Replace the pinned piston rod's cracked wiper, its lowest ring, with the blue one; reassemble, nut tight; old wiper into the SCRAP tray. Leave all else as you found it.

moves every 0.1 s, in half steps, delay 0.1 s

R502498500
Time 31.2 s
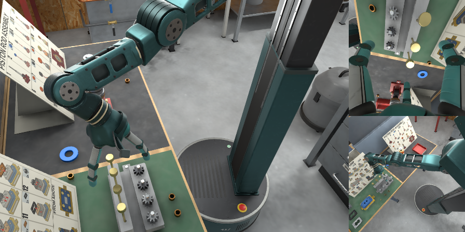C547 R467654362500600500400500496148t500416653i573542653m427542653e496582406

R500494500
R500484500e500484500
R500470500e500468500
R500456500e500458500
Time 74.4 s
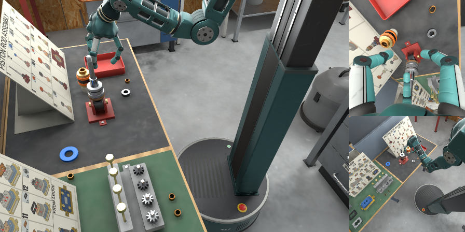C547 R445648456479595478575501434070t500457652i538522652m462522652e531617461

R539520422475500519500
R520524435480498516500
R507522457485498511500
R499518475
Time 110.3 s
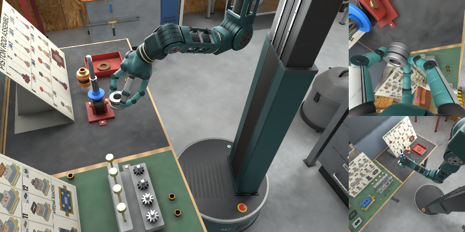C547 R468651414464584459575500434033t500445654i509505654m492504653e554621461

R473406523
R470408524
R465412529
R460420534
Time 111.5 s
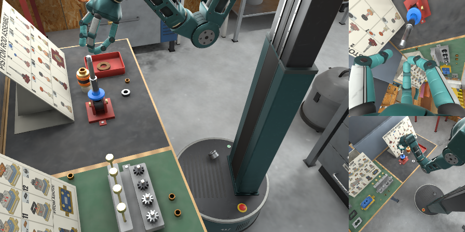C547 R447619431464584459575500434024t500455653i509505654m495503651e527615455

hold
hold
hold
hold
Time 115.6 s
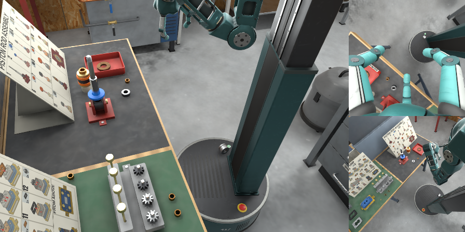C547 R504637497517594528555515418091t500435652i542524654m458524654e560621463

Rt500497500i497498501m503498501
hold
Ri497498501m503498501
Rt500498500
Ri497498501m503498501
hold
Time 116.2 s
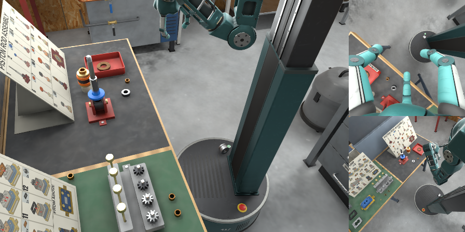C547 R504637497517594528555515418086t500431652i537521655m463521655e560621463

Rt500498501i497498501m503498501
R503506507498504498500i497498501m503498501
R505514513499510496500t500498501i497498501m503498501
R509524524497520493500t500499500i496498500m504498500
R513534534498528491500i495497500m505497500
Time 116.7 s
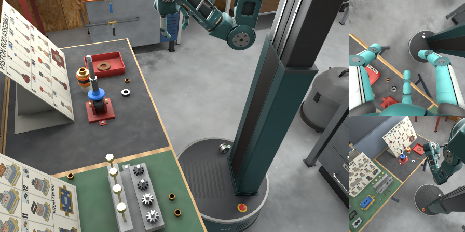C547 R505638499519594527553513416082t500429653i533519657m467519657e559621463

R518540541496532491500i495497500m505497500
R522542541496534491500i495497500m505497500
R528542543496536489500i495497499m505497499
R532542542496536489500i495497499m505497499
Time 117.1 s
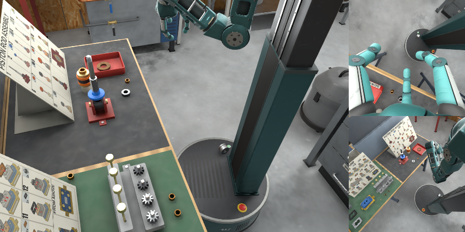C547 R510647507532593517530507405073t500428653i527516657m473516657e554621464

R534540540496534489500i495497499m505497499
R537540537496534489500i495497499m505497499
R540540535496534489500i495497499m505497499
R544540532496536491500i495497499m505497499
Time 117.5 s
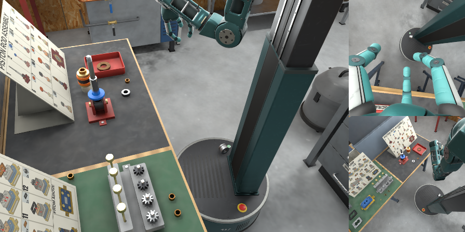C547 R518656515542590504505502400064t500428653i521512655m479512655e551621467

R547538530496536491500i496497499m504497499
R548536526496534489500i496497499m504497499
R550536523496534489500i496497499m504497499
R553536521496534491500i496497499m504497499
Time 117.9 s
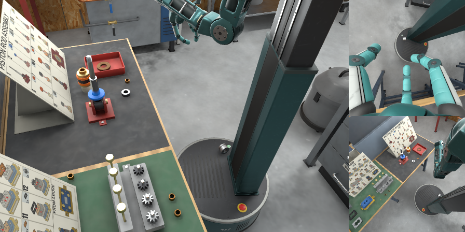C547 R528664521548587488479498402056t500428653i516509654m484509654e548620470

R557536518496534491500i496497499m504497499
R558534514494534489500i496497499m504497499
R560532509494536489500i495497499m505497499
R560530505494536489500i495497498m505497498
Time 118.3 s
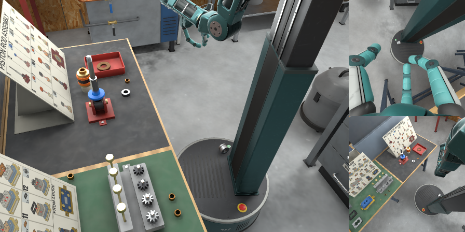C547 R539671524549583474457497410049t500428653i511506653m489507653e547620474

R561530501494534491500i496498498m504497498
R562528497494534491500
R563528493494534491500
R562526489494534489500
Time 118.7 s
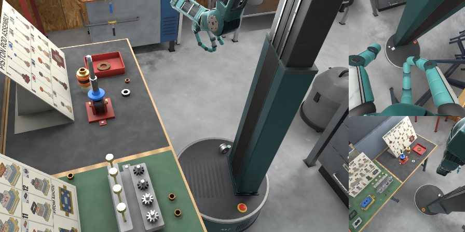C547 R553678523545577455432496426042t500428653i507504652m493504652e548619481

R561524482492534488500
R559522480492534490500
R558522476492532490500
R550518476494528491500
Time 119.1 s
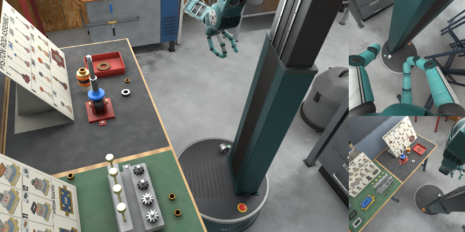C547 R566683519537571440416498446042t500428653i507504652m493504652e550618486

R537512479495522493500
R521506486497514497500
R509502494
hold
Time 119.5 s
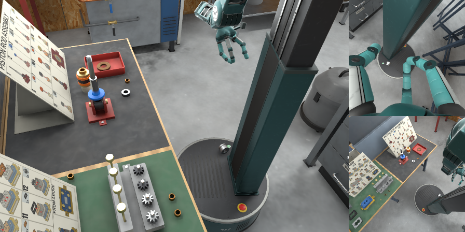C547 R573685515530567433409500459042t500428653i507504652m493504652e551617488

R500500498500500498500
hold
hold
hold
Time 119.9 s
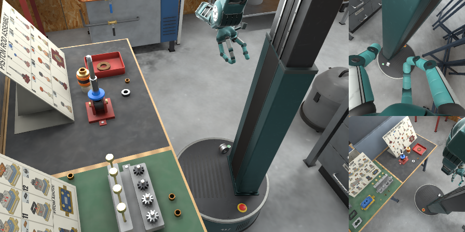C547 R573685515531567432409500459042t500428653i507504652m493504652e552617488

R500504500
R500510500e500510502
R500516502e500518502
R500522500e500526500
R500528500e500530500
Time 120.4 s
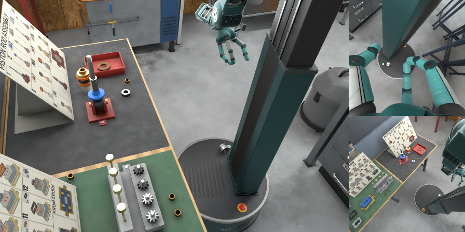C547 R573687515531567432409500459042t500428653i507504652m493504652e552619489

R500536500e500538500
R500542500e500542500
R500546500e499542504
R500552500e498538508
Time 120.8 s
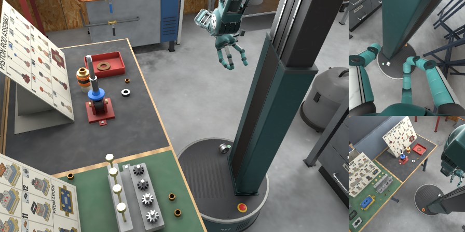C547 R573696515531567432409500459042t500428653i507504652m493504652e551628489

R500550500e499538506
R500542500e500540502
R500538500e500542498
R500540500e500542498
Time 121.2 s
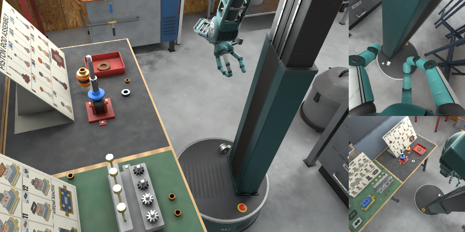C547 R573705515531567432409500459042t500428653i507504652m493504652e551634490

R500542498e500542500
R500540500e500542500
R500540500e500542500
R500538500e500542498
